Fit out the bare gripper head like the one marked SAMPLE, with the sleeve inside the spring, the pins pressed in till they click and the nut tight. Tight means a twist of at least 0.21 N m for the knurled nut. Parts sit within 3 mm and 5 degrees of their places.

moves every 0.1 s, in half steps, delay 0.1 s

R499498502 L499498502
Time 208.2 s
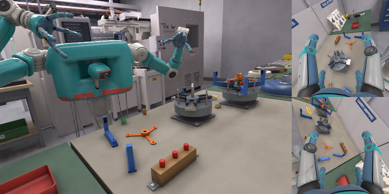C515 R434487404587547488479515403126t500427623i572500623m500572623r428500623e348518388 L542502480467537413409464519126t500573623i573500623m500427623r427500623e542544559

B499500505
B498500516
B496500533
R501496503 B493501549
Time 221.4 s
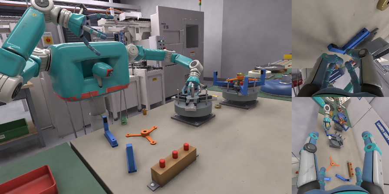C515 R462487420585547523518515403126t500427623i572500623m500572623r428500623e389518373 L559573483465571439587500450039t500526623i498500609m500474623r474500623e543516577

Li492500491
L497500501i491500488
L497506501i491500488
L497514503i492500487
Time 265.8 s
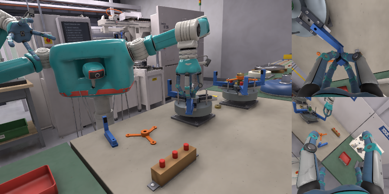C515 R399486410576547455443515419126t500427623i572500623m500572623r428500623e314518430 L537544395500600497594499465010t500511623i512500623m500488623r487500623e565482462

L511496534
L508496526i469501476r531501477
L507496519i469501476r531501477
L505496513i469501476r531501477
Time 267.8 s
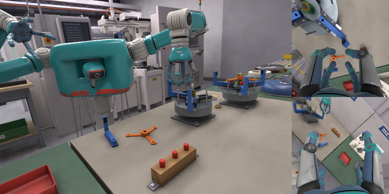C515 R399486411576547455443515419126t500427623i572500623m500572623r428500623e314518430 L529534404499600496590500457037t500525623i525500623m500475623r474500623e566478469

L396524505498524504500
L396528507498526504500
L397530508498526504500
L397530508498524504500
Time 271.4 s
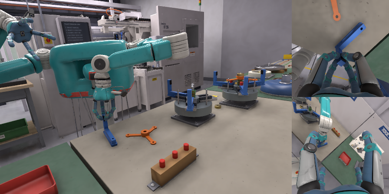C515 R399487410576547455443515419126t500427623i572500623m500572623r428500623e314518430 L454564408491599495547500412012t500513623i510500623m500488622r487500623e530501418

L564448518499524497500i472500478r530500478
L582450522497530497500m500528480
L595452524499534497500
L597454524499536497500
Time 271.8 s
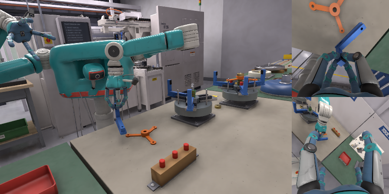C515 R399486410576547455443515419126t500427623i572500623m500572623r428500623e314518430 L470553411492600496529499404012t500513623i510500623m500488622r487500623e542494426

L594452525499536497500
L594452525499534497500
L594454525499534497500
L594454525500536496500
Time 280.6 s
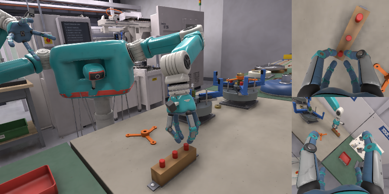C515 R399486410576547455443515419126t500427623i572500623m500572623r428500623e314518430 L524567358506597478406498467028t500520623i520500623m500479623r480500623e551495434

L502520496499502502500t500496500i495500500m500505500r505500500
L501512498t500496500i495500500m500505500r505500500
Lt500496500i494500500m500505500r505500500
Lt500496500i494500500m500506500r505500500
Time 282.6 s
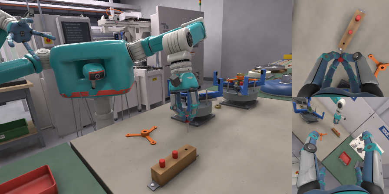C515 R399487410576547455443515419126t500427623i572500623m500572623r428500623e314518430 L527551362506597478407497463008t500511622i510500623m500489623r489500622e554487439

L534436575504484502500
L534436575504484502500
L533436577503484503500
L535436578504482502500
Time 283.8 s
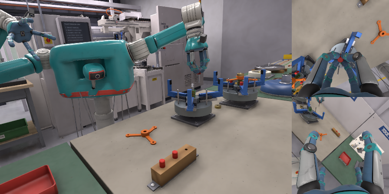C515 R399486411576547455443515419126t500427623i572500623m500572623r428500623e314518430 L553527419509599487431497427008t500511622i510500623m500489623r489500623e567475493

L540530582504480502500
L531542567504484502500
L520548547502490501500
L513540526
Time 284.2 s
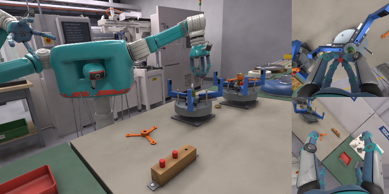C515 R399486411576547455443515419126t500427623i572500623m500572623r428500623e314518430 L560535435509599491442497419008t500511622i510500623m500489623r489500623e563476510

L506526511501498498500
L501510503
hold
hold
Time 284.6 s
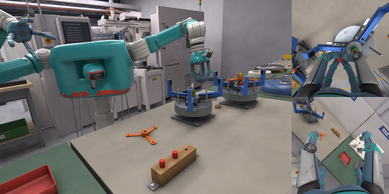C515 R399486411576547455443515419126t500427623i572500623m500572623r428500623e314518430 L561540437510599491443498418008t500511622i510500623m500489623r489500623e562475513

hold
L500502500
L500508500499500497500
L499512502
L499512502499500497500
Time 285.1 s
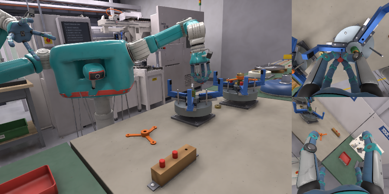C515 R399486411576547455443515419126t500427623i572500623m500572623r428500623e314518430 L561541437510599491443498418008t500511622i510500623m500489623r489500623e562475513

L501512503
L502514501
L500516500
L500516500e504506495
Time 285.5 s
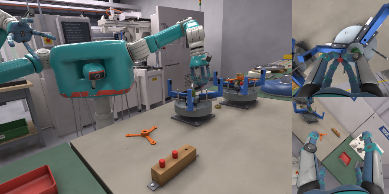C515 R399486411576547455443515419126t500427623i572500623m500572623r428500623e314518430 L562545437512599490443499418008t500511622i510500623m500489623r489500623e562475512

L499518502
L499522502
L499524502
L500526500
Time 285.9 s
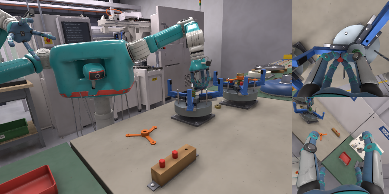C515 R399486411576547455443515419126t500427623i572500623m500572623r428500623e314518430 L561548437512599490443499418008t500511622i510500623m500489623r489500622e563476511

L501528503
L501524503
L499516502
Li468500475m499532475
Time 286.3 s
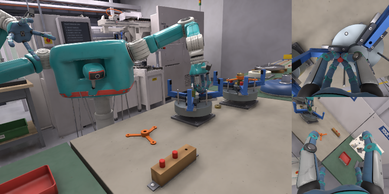C515 R399486411576547455443515419126t500427623i572500623m500572623r428500623e314518430 L561553437512599490443498418008t500511622i510500623m500489622r489500622e563475509

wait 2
L500508500t500489494i482500490m500518490r518500490
L500506500t500501500i499500500m500501500r501500500
L502504501t500502500i501500500m500499500r499500500
L502500501t500503500i502500500m500498500r498500500
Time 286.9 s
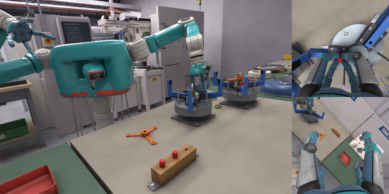C515 R399486411576547455443515419126t500427623i572500623m500572623r428500623e314518430 L561553437512599490443499418011t500512622i512500624m500488623r488500623e563475509

L500488500t500503499i503500499m500497499r497500499
L499472502t500508500i510500499m500491499r492500499
L499448502t500509501i511500500m500490500r489500500
L499430497r492500501e497506516
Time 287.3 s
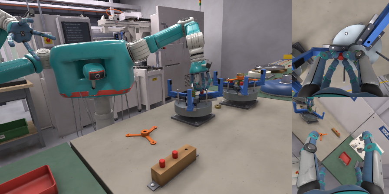C515 R399486411576547455443515419126t500427623i572500623m500572623r428500623e314518430 L561549437511599491443499418022t500518622i517500623m500483622r483500622e563475510

L492428483500498500500
L481436465497494501500i502500500
L468458441497490503500
L458478424496488505500
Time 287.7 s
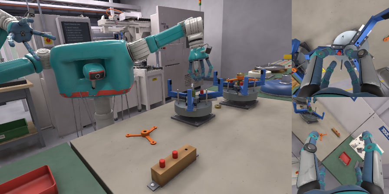C515 R399486411576547455443515419126t500427623i572500623m500572623r428500623e314518430 L559535431511599489445497416033t500523623i524500623m500477623r477500623e563476510

L452488412496486505500
L451492410494486504500
L449494409494486504500
L450496411494486504500
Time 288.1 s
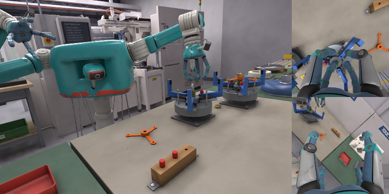C515 R399486411576547455443515419126t500427623i572500623m500572623r428500623e314518430 L549533414510599487453493412034t500523623i524500623m500477623r476500623e567476490

L450498411493486506500
L450500411493486506500
L454510413494486504500e478506409
L455522416494488504500e475510416
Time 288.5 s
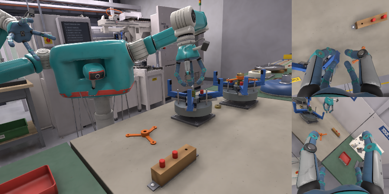C515 R399486411576547455443515419126t500427623i572500623m500572623r428500623e314518430 L537533392507598484465487407034t500523623i524500623m500477623r476500623e565478468

L455536420494488504500e473518419
L459552426494488504500e472526426
L459556426494490504500e467528428
L461556427494490504500
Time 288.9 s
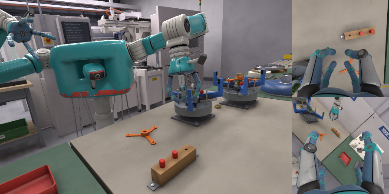C515 R399486410576547455443515419126t500427623i572500623m500572623r428500623e314518430 L529541376506598481473484405034t500523623i524500623m500477623r476500623e559482449

L459556426496488505500
L460556429496488505500
L465554438494490504500
L472550450494492504500
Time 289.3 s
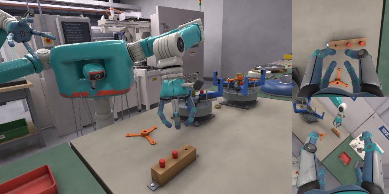C515 R399486410576547455443515419126t500427623i572500623m500572623r428500623e314518430 L518556357504598479483480404034t500523623i524500623m500477623r476500623e550489434

L482536468
L491520485497498501500
L497506497
L499500502
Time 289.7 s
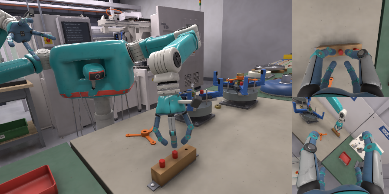C515 R399486410576547455443515419126t500427623i572500623m500572623r428500623e314518430 L515563351504597477486478404034t500523623i524500623m500477623r476500623e544495427

hold
hold
L501506498t500497500i496500500m500504500r504500500
L502518496t500496500i495500500m500505500r505500500
L502526495t500496500r505500500
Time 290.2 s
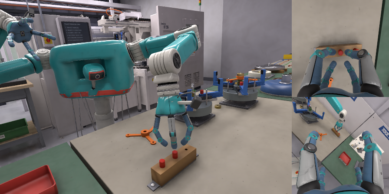C515 R399486410576547455443515419126t500427623i572500623m500572623r428500623e314518430 L515564351504597477486477404033t500523623i524500623m500477623r477500623e544496427

L500526496t500496500i495500500m500505500r505500500
L499520497t500496500i495500500m500505500r505500500
L501512498t500496500i495500500m500505500r505500500
Lt500496500i495500500m500505500r506500500
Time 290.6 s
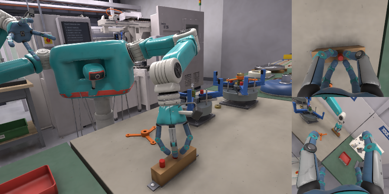C515 R399487410576547455443515419126t500427623i572500623m500572623r428500623e314518430 L515570349504597477486477404022t500518623i518500623m500483623r483500623e542499426

Lt500496500i495500500m500505500r506500500
Lt500496500i495500500m500505500r506500500
Lt500496500i495500499m500501499r501500499
Lt500495498i492500496m500509496r509500495
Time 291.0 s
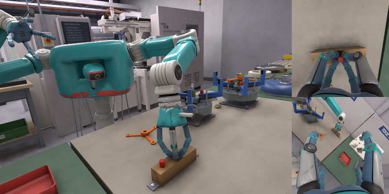C515 R399486410576547455443515419126t500427623i572500623m500572623r428500623e314518430 L515571349504597477486477404014t500514623i513500624m500487624r487500624e542500425

Lt500487491i479500486m500521486r522500485
Lt500484489i475500483m500526483r526500482
Li477500484r525500483
Lm500523485
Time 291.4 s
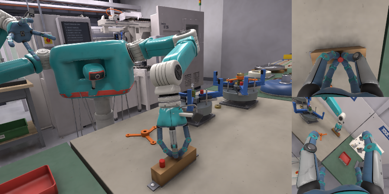C515 R399486410576547455443515419126t500427623i572500623m500572623r428500623e314518430 L515571349504597477486477404010t500512622i511500623m500489623r489500623e542500425

L500486500t500486491r524500484
L500474500
L499454502500500500500
L502436505
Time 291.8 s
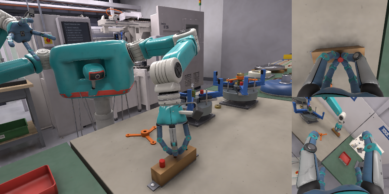C515 R399486410576547455443515419126t500427623i572500623m500572623r428500623e314518430 L515569349504597477486477404010t500512622i511500623m500489623r489500623e542499426

L507428514500496500500
L513430530502492501500
L522436554504488502500e535458540
L528438572504486502500e545456556
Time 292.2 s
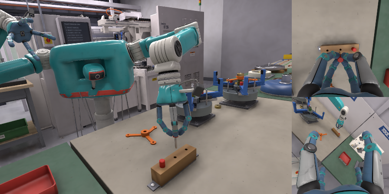C515 R399486410576547455443515419126t500427623i572500623m500572623r428500623e314518430 L517555352504597477489478403009t500511622i511500622m500489623r489500623e545492429

L533440581504484502500t500485491i476500484m500525483r526500483e547460565
L535440586504482502500t500483489i473500481m500528480r528500480
L535442586505480502500t500481487i471500477m500530477r531500476
L534440584505480504500t500480486i469500476m500531475r532500475
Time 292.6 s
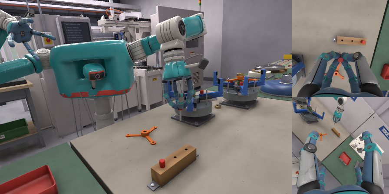C515 R399487410576547455443515419126t500427623i572500623m500572623r428500623e314518430 L524542369506598480501480402009t500511622i511500622m500489622r489500623e556483443

L534440584504482502500
L535442586504482502500
L535450586504482502500
L536460589504480502500
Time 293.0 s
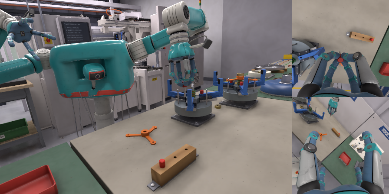C515 R399486411576547455443515419126t500427623i572500623m500572623r428500623e314518430 L531530388506598483516482403009t500511621i511500622m500489622r489500623e563477461

L537480592504480502500
L539500593505480502500
L536524589506482501500t500485491i476500483m499525483r525500483
L532544583504482500500t500487492i478500485m499523485r524500485
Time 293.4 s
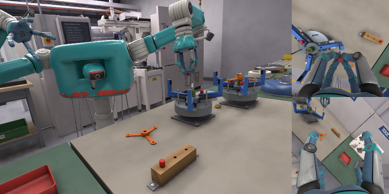C515 R399486411576547455443515419126t500427623i572500623m500572623r428500623e314518430 L540525408507599487531485406009t500511621i511500622m500489622r489500623e567476480

L528554568502484501500m499523485
L521554549502490501500t500486492m499523484e497506549
L512540527
L504524511500498500500
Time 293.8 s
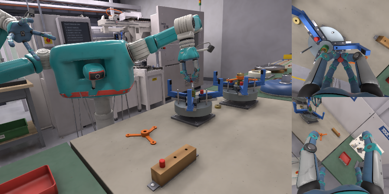C515 R399486411576547455443515419126t500427623i572500623m500572623r428500623e314518430 L546537423508599490541487410009t500512622i511500622m500489623r489500623e567476496

L500512504
hold
hold
hold
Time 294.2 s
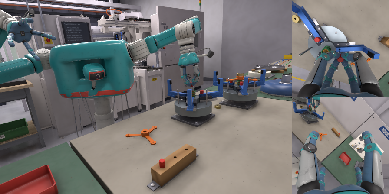C515 R399486411576547455443515419126t500427623i572500623m500572623r428500623e314518430 L546541425508599490542487410009t500512622i511500622m500489623r489500623e566476497

L500502500
L500508500499500497500
L500512500
L500512500
L500512500
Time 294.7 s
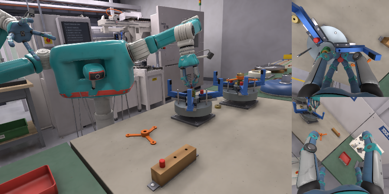C515 R399486411576547455443515419126t500427623i572500623m500572623r428500623e314518430 L546542424509599489542486410009t500512622i511500622m500489623r489500623e567476496

L500514500498500499500
L500514500m499523485r524499484
L501516503
L499520502m499523485
